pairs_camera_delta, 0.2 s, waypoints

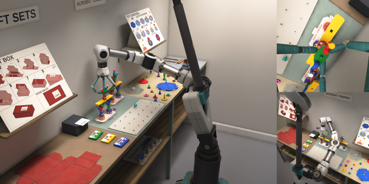R -223 26 2052, 1 92 40, -91 -17 39, 25, tips 0 -19 166, 16 9 166, -16 9 167. Camera 1002, 0 -91 -40

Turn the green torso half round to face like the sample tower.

position x=+0 y=-2 z=-1 rotation rx=+0.1 ry=+0.0 rz=+0.0 grip=-15 thumb thumb_x=+0 thumb_y=+9 thumb_z=-4 index index_x=-6 index_y=-5 index_z=-3 middle middle_x=+6 middle_y=-7 middle_z=-4
